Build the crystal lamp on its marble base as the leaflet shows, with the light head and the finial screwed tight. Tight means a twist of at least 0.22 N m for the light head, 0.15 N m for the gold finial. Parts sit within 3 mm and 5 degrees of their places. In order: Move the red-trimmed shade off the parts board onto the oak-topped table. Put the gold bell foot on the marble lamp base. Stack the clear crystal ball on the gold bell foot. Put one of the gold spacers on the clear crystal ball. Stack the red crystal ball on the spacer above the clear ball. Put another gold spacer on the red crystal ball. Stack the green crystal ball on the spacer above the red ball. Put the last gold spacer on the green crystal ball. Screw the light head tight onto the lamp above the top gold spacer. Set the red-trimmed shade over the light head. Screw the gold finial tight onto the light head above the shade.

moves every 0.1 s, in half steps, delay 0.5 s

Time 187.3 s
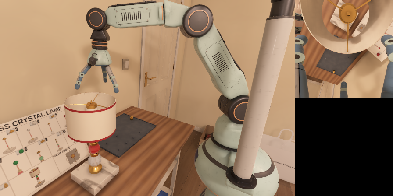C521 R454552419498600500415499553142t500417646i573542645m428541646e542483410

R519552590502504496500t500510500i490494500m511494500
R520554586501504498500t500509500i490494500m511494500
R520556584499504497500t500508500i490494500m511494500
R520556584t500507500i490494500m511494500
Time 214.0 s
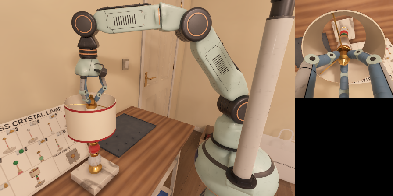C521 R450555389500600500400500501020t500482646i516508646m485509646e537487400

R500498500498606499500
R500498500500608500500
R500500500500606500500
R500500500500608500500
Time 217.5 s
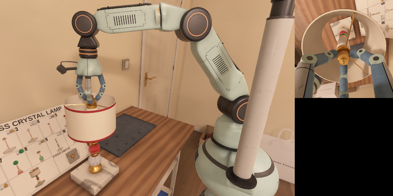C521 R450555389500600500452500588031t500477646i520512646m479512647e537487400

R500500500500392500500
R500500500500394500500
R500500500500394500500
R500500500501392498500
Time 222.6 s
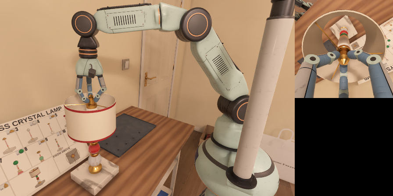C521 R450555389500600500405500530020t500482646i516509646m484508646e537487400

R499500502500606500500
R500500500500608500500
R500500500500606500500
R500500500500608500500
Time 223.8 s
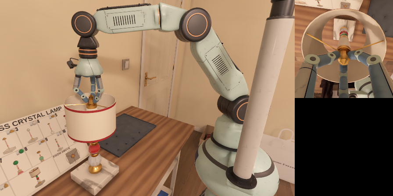C521 R450555389500600500593500536020t500482646i515509646m484508646e537487400

R500500500502476501500t500499500i501500500m499500500
R500500500502456501500t500497500i503501500m497501500
R500500500500430500500t500496500i503501500m497502500
R500500500500406500500
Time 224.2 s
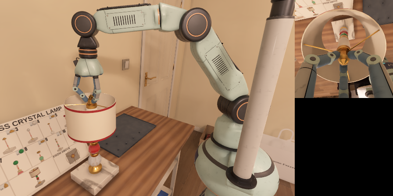C521 R450555389501600500595500532020t500482646i515509646m484508646e536487400

R500500500500396500500t500499500i502501500m498502500
R500500500500392500500t500499500
R500500500500390500500i501501500
R499500502500392500500t500499500i501501500
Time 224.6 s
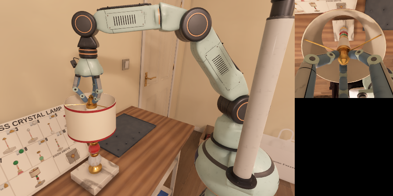C521 R450555389500600500579500562026t500479646i518510646m481509647e537487400

R498500499500394500500
R498500499500392500500
R500500500500394500500
R500500500500392500500
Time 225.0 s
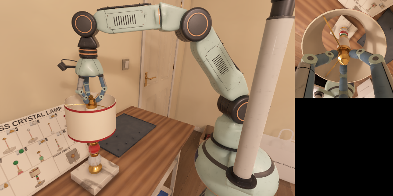C521 R450555389500600500521500598030t500477646i520511646m479511647e537487400

R500500500500392500500
R500500500501392498500
R500500500501392498500
R500500500500392500500
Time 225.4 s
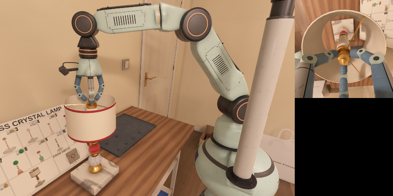C521 R450556389500600500436500577031t500477646i520512646m479511647e537487400

R500500500500394500500
R500500500500394500500
R500500500500394500500
R500500500500394500500
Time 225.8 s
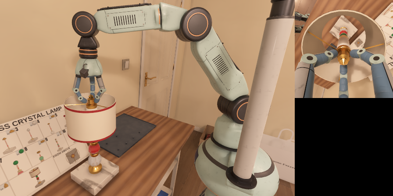C521 R450555389500600500400500506031t500477646i520512646m479511647e537487400

R500500500500394500500
R500500500500392500500
R500500500500394500500
R500500500502392501500
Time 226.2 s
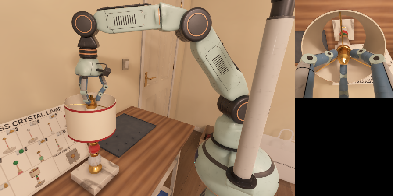C521 R450555389500600500420500440031t500477646i521512646m479511647e537487400

R500500500502394501500
R500500500500392500500
R500500500500392500500
R500500500500394500500
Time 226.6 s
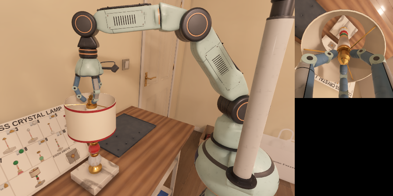C521 R450555389500600499499499400031t500477646i520512646m479511647e537487400

R500500500500392500500
R500500500500400500500
R500500500500438500500
hold
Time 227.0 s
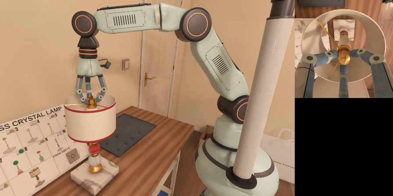C521 R450555389500600500571500430031t500477646i520512646m479511647e537487400

hold
hold
hold
Rt500504500i496498500m505498499
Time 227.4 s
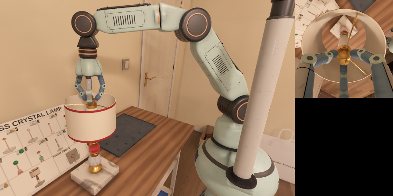C521 R450555389500600500599500487031t500477646i521512646m479511647e536487400

hold
Rt500504500i496498500m505498500
Rt500504500i496498500m504498500
Rt500504500i501500500m500501500
Rt500505498i493496496m508496496
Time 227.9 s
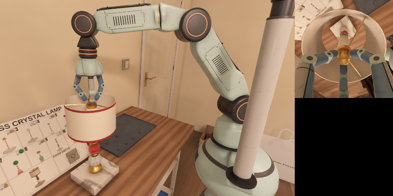C521 R450555389500600500600500490027t500479646i519511646m481510647e536487400

Rt500515492i479488487m522488487
Rt500525485i468481476m532481476
R502500501500502500500t500526483i466480473m534481472
R502500501500522500500m534481473
R500498500500546500500i467482475
R500498500500572500500m533481474
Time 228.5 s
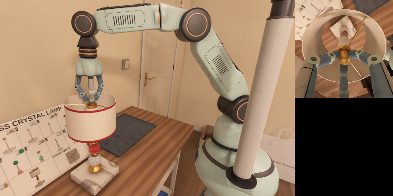C521 R450556389500600500600500490021t500483646i517510646m484509646e536487400

R502498501500594500500i466484474m531480474
R502498501500602500500
R500498500500604500500
R500498500500606500500
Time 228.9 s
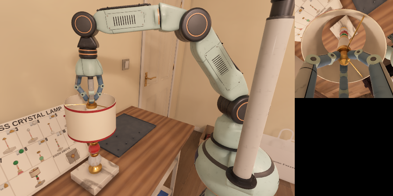C521 R450556389500600500596500473018t500484645i517507645m486510646e536487400

R500498500500604500500i465485474m530478474
R500498500500606500500
R500498500500606500500
R500498500500606500500
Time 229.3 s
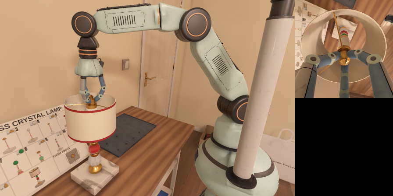C521 R450556389500600500552500415018t500484645i517507645m486510646e537487400

R500498500500606500500
R498498499500606500500
R498498499500606500500i465486474
R498498499500606500500
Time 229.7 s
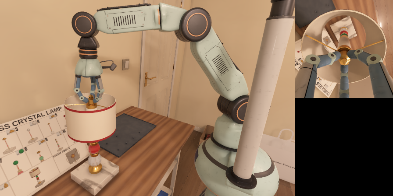C521 R450556389500600500476500403018t500484645i516508645m486509646e537487400

R498498499500606500500
R498498499500604500500
R498498499500606500500
R499498502500606500500i468483476
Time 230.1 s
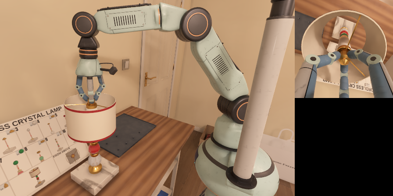C521 R450556389500600500414500449018t500483645i516508645m486509646e537487400

R499498502500606500500
R499498502500608500500
R499498502499608502500
R499498502499604502500
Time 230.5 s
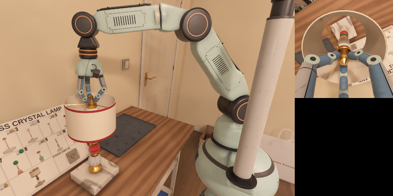C521 R450556389500600500401500516018t500483645i514510645m484508646e537487400

R500498500500606500500
R500498500500606500500
R500498500500598500500
R500498500500560500500i469482476m533481474
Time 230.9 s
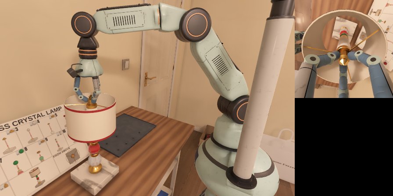C521 R450556389500600500451500587018t500483645i514510645m484507646e537487400

R499498502500522500500
hold
hold
R500498500500514500500
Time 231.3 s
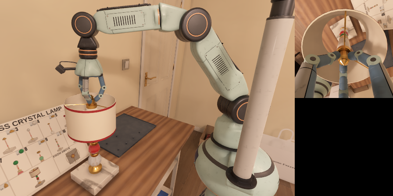C521 R450556389500600500527500596018t500483645i514509645m485508646e537487400

R500498500500530500500
R499498502500538500500t500526484m531478474
R499498502500538500500
R497498501500538500500i466486475m529477474
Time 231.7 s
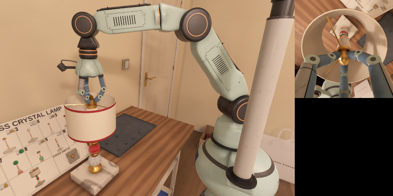C521 R450556389500600500536500593018t500483645i515508645m485509646e537487400

R497498501500536500500
R499498502500524500500
hold
Ri465488475m528475474
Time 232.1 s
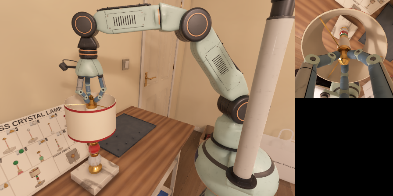C521 R450556389500600500558500581018t500483645i516507645m487510645e537487400

hold
Rt500520489i472490483m524483482
Rt500507497i490496496m508492496
R499494502t500499500i501500500m499500500
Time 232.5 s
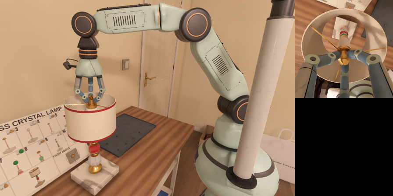C521 R450556389500600500571500570018t500483645i516506645m487511645e537487400

R499476502t500497500i502501500m497501500
R502458501501500503500t500495499i504503499m496502499
R511444501499500506500t500483500i514510500m484507499
R524436501498500513500t500473501i523516501m475512501
